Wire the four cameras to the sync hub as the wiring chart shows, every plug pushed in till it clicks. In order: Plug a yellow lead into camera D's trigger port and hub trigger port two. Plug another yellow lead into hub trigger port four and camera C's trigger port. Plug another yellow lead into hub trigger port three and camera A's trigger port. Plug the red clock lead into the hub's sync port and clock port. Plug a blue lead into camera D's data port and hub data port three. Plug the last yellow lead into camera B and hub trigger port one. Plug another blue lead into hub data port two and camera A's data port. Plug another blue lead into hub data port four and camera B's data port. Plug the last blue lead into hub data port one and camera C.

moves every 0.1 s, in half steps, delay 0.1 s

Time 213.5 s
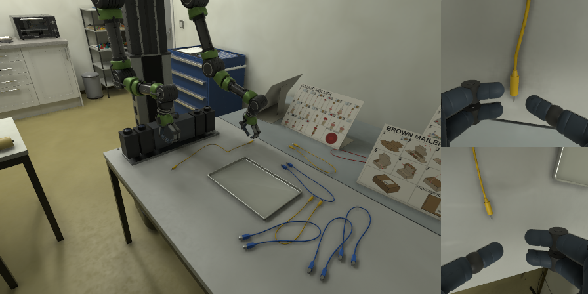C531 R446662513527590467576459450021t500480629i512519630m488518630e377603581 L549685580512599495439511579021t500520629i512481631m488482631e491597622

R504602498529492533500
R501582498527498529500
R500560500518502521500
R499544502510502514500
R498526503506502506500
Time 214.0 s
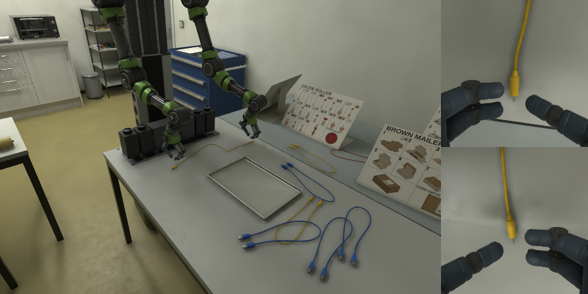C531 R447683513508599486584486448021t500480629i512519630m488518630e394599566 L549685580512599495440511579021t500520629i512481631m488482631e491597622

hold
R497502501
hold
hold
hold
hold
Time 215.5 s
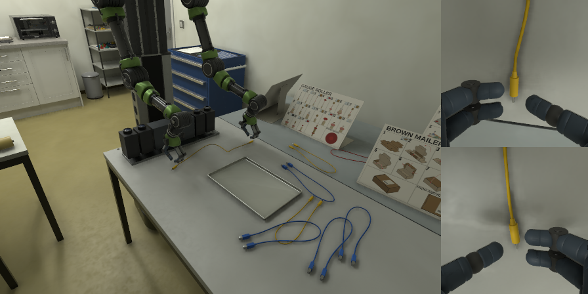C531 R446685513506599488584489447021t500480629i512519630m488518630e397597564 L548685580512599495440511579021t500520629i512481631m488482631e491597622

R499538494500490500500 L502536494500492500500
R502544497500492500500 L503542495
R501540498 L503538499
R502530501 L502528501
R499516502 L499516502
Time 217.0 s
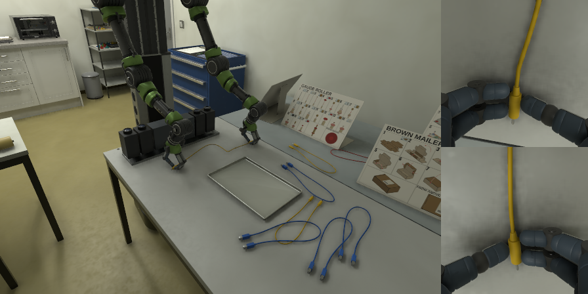C531 R447695513506599489587489452009t500487628i512513631m488513631e402594559 L549695579512599496436511576009t500514628i512487631m488487631e498593616

Rt500499501i500499500m500499499 Lt500502501i500505500m500501500
Rt500501500i500499499m500498499 Lt500499500i500501499m500501499
Rt500503498i500497497m500497497 Lt500497499i500502498m500503498
Rt500504498i500496497m500495497 Lt500495497i500503497m500505497
hold
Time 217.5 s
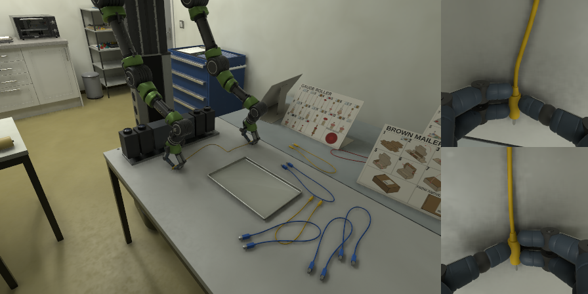C531 R447695513506599489587489452007t500488628i512512631m488512631e402594559 L549695579512599496436511576006t500512628i512490631m488489631e498593616

Lt500495498i500504498
R499502502t500504499 L499502502
hold
R499504502
L497504501
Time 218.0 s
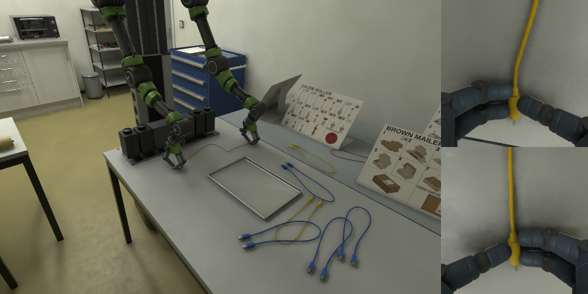C531 R447695513506599488587489452005t500489627i512511630m488511630e402594559 L549695579512599496437511576004t500511628i512490630m488489630e498593616

hold
hold
hold
R497488501 L498486503500498500500
R496470502 L498468503
R494442501500498500500 L496442500499502497500
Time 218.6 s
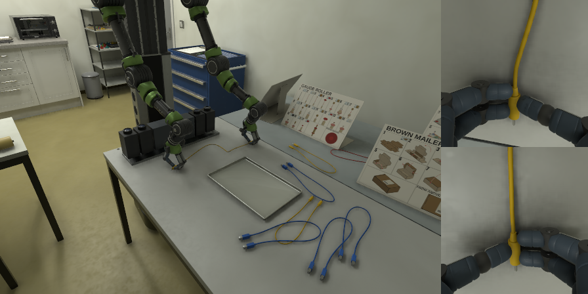C531 R447695513506599489587489452005t500489628i512511630m488511630e402594559 L549695579512599496436511576004t500511628i512490631m488489630e498593616

R491420499500490493500 L489422495497512493500
R482402495500472481500 L473404490494534484500
R472390492499454471500 L457394485490556475500
R461380490499438468500 L444386481491574469500
R454376490497428472500 L434384482496582469500
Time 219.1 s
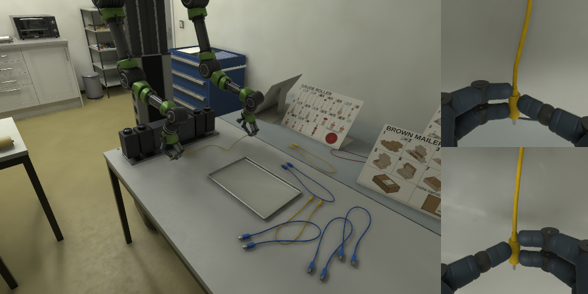C531 R445678512517598490591481464005t500489628i512511630m488510630e390600568 L546678577519598490451518585004t500511628i512490631m488489630e484600626

R450374490495422478500 L427380480500586469500
R448372493494418484500 L424380482505588473500
R447370495492416490500 L420378485509586475500
R446370496490416496500t500505497i500496498m500497499 L419376486511584476500
R446372496487420501500 L418378488512580477500
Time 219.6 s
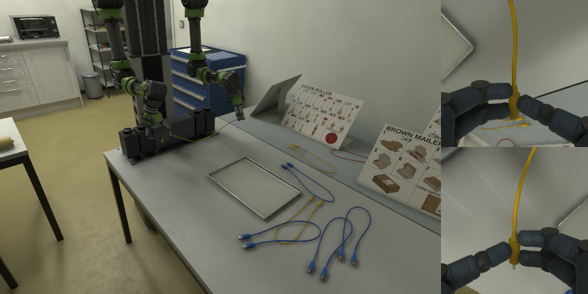C531 R435650510535593503591465520005t500489628i512511630m488510630e378603578 L531652572528593474516522596004t500511628i512490631m488489630e466603642

R446376496486424508500 L419382489513574480500
R452388498485432509500 L427394492511566483500
R456402498486440510500 L436406493507556485500
R464418501486450510500 L447420495506546487500
R469434500489460510500 L456436495504538490500
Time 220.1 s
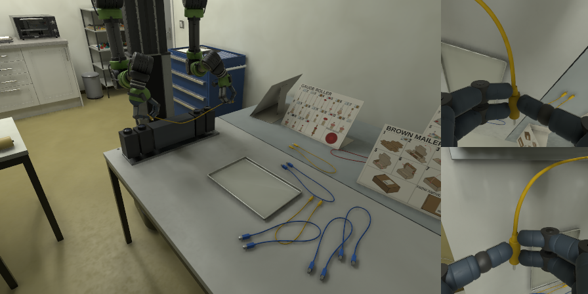C531 R425626509528595512570471566004t500489627i512511630m488511630e376603579 L515629570526591468563509577004t500511628i512490631m488489630e462603652

R480458502491474506500t500503499 L472460499503524495500
R490480501t500502500i500497499m500498500 L486480500
hold
Rt500502499
Rt500503498i500496498m500497499
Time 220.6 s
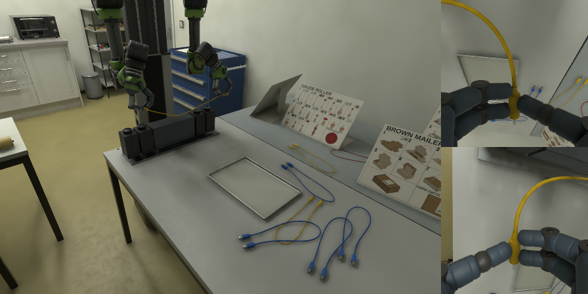C531 R420616509521597511554480582005t500489628i512512631m488510631e377603578 L508619569524591465578504563004t500511628i512490631m488489630e463603654

hold
hold
R500498504
hold
hold
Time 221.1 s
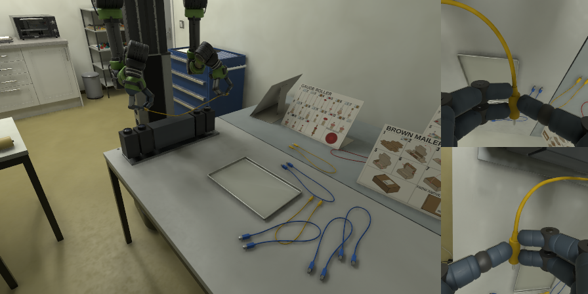C531 R420616509521597511554479582004t500489628i512511631m488510631e377603578 L508619569524591465578504563004t500511628i512490631m488489630e463603654

hold
B499500500
B493499500
B481497500
R497498505 B467494499
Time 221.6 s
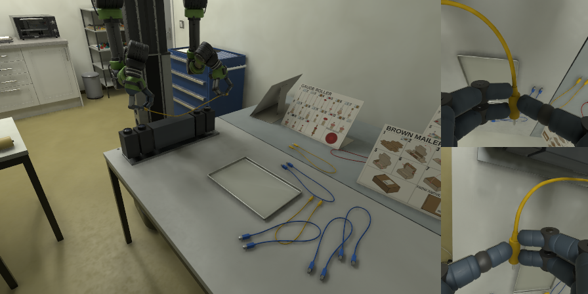C531 R420616510521597511554479582004t500489628i512511631m488510631e376603579 L508619569524591465578504563004t500511628i512490631m488489630e462603655

B455492499
B445490499
B440489498
B439489498
B441490499
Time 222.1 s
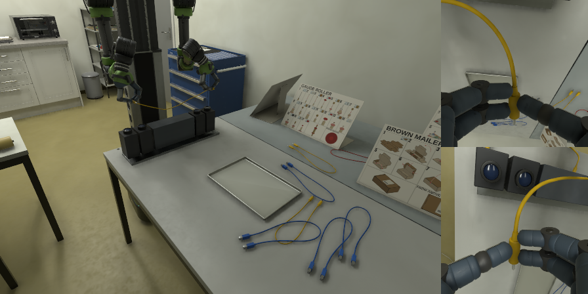C531 R402615529521597511554480581004t500489628i512511631m488510631e359603598 L490619588524591465578504562004t500511628i512490631m488489630e445603673

B446491499
B455492499
B466494499
B479496499
hold
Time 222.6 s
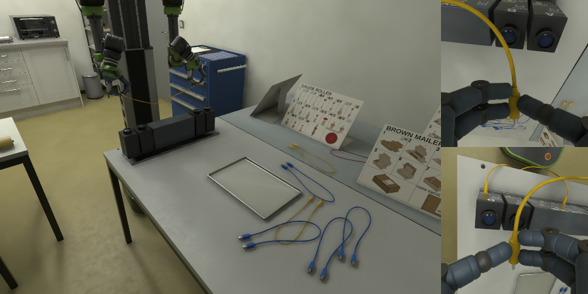C531 R383615549521597510555480581004t500489628i512511631m488510631e341603617 L472618608524590465578504562004t500511628i512490631m488489630e428603692

R506502494502500501500
hold
hold
hold
hold
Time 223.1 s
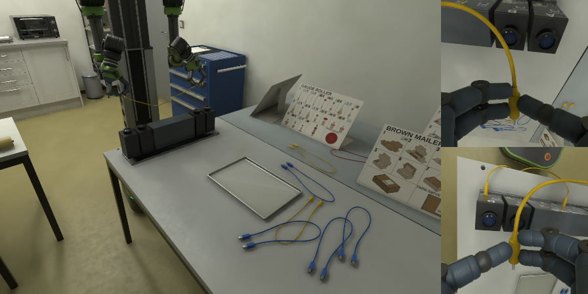C531 R383616549521597511555479581004t500489628i512511631m488510631e340603619 L472619607523591465578504562004t500511628i512490631m488489630e426603693

hold
hold
hold
hold
hold
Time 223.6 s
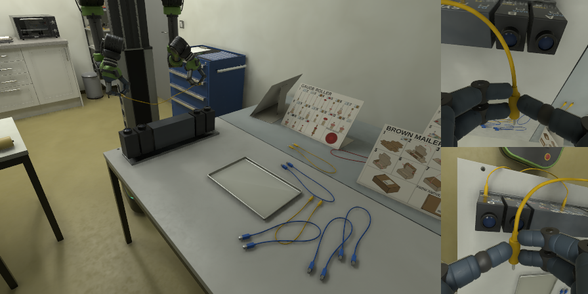C531 R382616549521597511555479581004t500489628i512511631m488510631e340603619 L471619608523591465578504562004t500511628i512490631m488489630e426603694

hold
R493504507500498500500 L479510499502504501500
R491512511501494498500 L462522493502508504500
R489522514502492497500 L440538486504514505500
R488530516502490497500 L424550481505518508500
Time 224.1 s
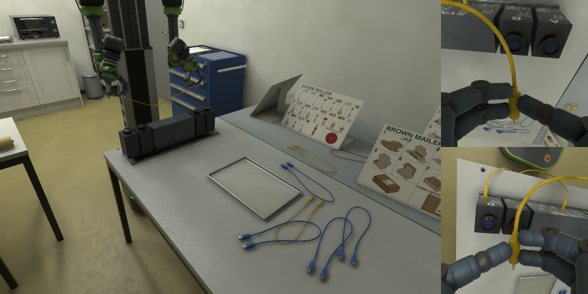C531 R381617550521597512553479582004t500489628i512511631m488510631e339603620 L467621607521591465580504560004t500511628i512490631m488489630e427603694

R487540520502490497500 L407566480505520510500
R489548526505488496500 L395576480506520513500
R487552529505490496500 L388582480507518516500
R488554528506492494500 L384584478506516518500
R488554528504494493500 L383584477507512519500
